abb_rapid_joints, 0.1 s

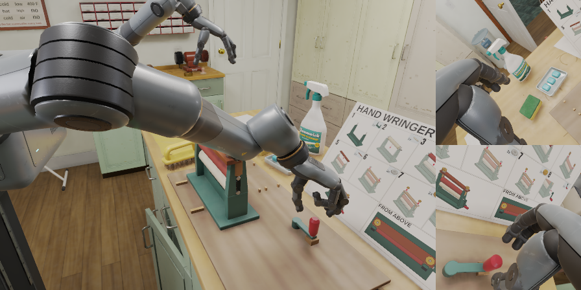R joints 97 56 -114 93 62 -49 92, 707 -206 108, 0 0 -100, 95 -31 0, 46, tips 16 15 123, 26 78 125, 6 78 124, -13 40 67. L joints 62 80 -30 118 77 -89 50, 569 252 366, 0 0 -100, -100 0 0, 96, tips 17 13 122, 29 -106 123, 6 -107 125, -18 -107 121. Torso joints 693. Base. Camera 409 -676 503, 16 89 -42, 98 -18 -2
T_ROB_R: MoveAbsJ [97.3,56.2,-114.4,92.7,62.2,-49.3,92.2], vmax, fine, tool0;
T_ROB_R: g_MoveTo 45.7;
T_ROB_R: Set_thumb [16.2,15.5,123.3];
T_ROB_R: Set_index [26.3,77.6,124.5];
T_ROB_R: Set_middle [5.6,77.6,123.9];
T_ROB_R: Set_ring [-13.1,40.3,66.6];
T_ROB_L: MoveAbsJ [61.7,80.1,-30.2,118.3,76.8,-89.3,50.2], vmax, fine, tool0;
T_ROB_L: g_MoveTo 96.0;
T_ROB_L: Set_thumb [16.9,12.7,121.9];
T_ROB_L: Set_index [29.1,-106.0,123.5];
T_ROB_L: Set_middle [5.6,-106.9,124.6];
T_ROB_L: Set_ring [-18.0,-107.0,121.0];
Set_torso [693.0];
Set_base [0.0,0.0,0.0];

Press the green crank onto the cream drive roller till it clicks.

T_ROB_R: MoveAbsJ [96.5,55.7,-114.4,91.5,61.9,-48.5,91.9], vmax, fine, tool0;
T_ROB_R: g_MoveTo 45.5;
T_ROB_R: Set_thumb [16.0,14.8,123.2];
T_ROB_R: Set_index [26.5,77.7,124.5];
T_ROB_R: Set_middle [5.6,78.3,123.9];
T_ROB_R: Set_ring [-13.3,40.2,65.9];
Set_base [0.1,0.0,0.0];
